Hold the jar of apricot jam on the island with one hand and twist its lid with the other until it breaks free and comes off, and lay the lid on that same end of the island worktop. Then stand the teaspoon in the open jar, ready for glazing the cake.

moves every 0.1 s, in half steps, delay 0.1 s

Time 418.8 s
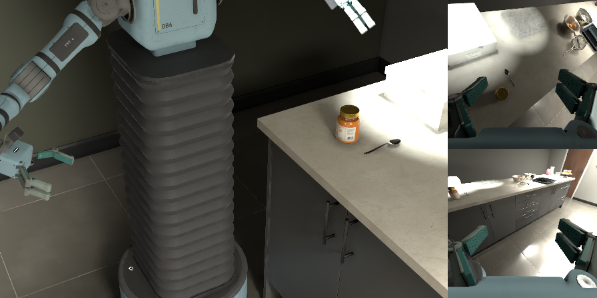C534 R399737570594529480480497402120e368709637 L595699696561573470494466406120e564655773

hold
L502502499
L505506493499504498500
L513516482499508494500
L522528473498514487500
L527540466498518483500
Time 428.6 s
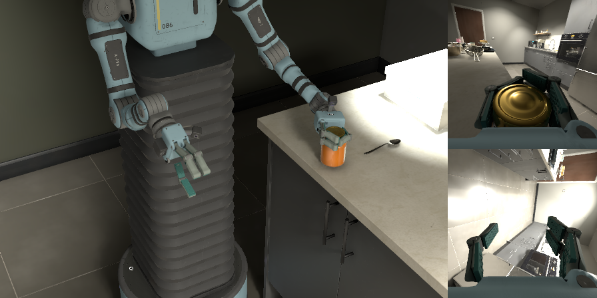C534 R478741570548546425527411463090e425745659 L577769652511498401401492490036e534746751

L506504499502500508500
L505504502503500505500
L503506501502500504500
L501506502
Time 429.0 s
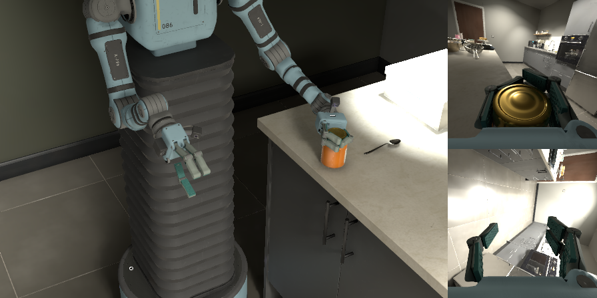C534 R478741570548546425527411463090e425745659 L578770652510499401401487490036e535746750

L499498503
hold
hold
L500498500
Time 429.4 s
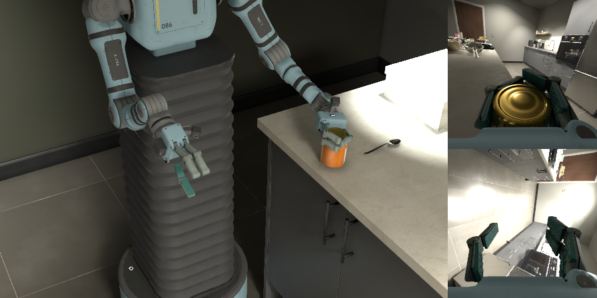C534 R478741570548546425527411463090e425745659 L578770652510499401401486490036e535746750

hold
hold
L500500500500500500540
L500500500500500500540
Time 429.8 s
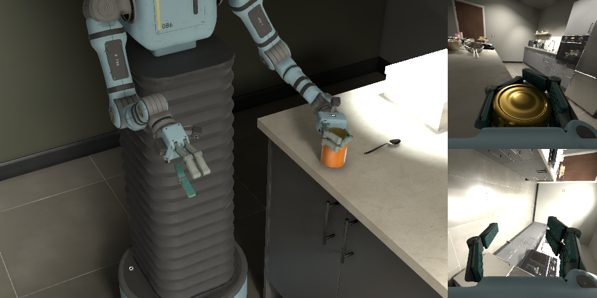C534 R478741570548546425527411463090e425745659 L578770652510499401401486490036e535746750

L500500500500500500540
L500500500500500500538
hold
hold
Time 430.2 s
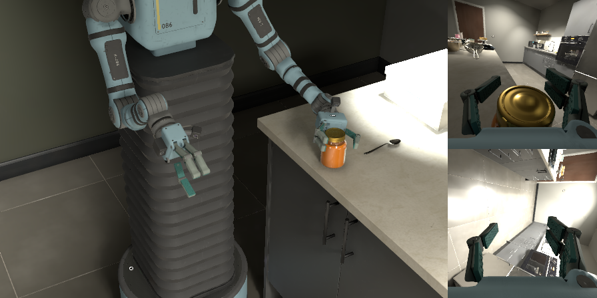C534 R478741570548546425527411463090e425745659 L578770652510499401401486490111e535746750

L499500507504500498500
L498504519507500496500
L498512530511500495500
L494520541514500493500
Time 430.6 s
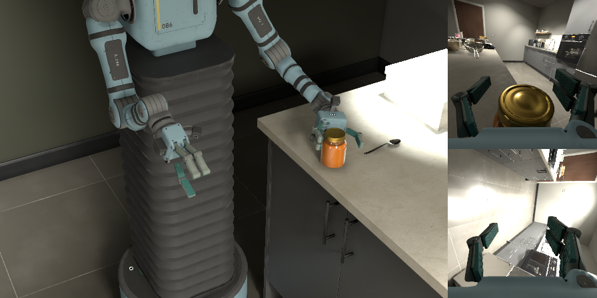C534 R478741570548546425527411463090e425745659 L578770654511502401401488489112e535745754

L494530546518502491494
L496540540517502489500
L497540529515502490492
L498536521514500493500
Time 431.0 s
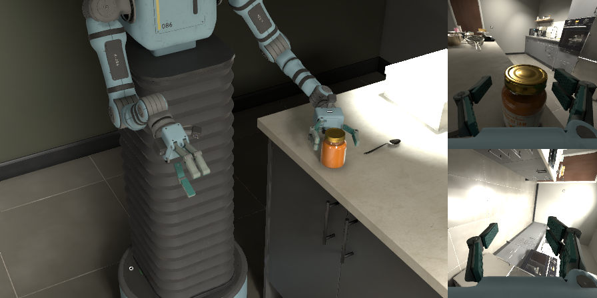C534 R478741570548546425527411463090e425745659 L577777663510513401401497489104e535744761

L498524514509500495500
hold
hold
L500500500
